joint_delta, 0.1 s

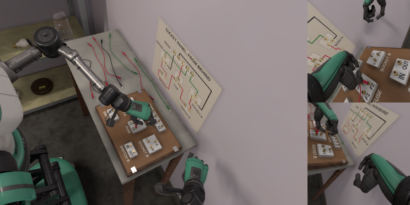R joints 80 67 -52 80 112 -59 -42, 638 -335 115, 23 22 -95, 67 67 32, 5, tips 18 32 106, 18 62 108, 6 43 74, -10 40 66, -22 40 59. L joints 117 22 -102 97 59 -48 57, 592 -91 85, 20 -9 -97, -80 56 -22, 4, tips 16 -34 106, 18 -61 108, 6 -44 74, -10 -40 66, -21 -39 60. Torso joints 152. Base. Camera 332 -466 900, 35 46 -82, 87 -48 10

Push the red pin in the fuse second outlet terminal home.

R501497500495499498498501t500500500i500500500m500501500r500501500l500500500 L484498493500477507513501t502502501i500500500m500500501r500499500l501500499 B500500500
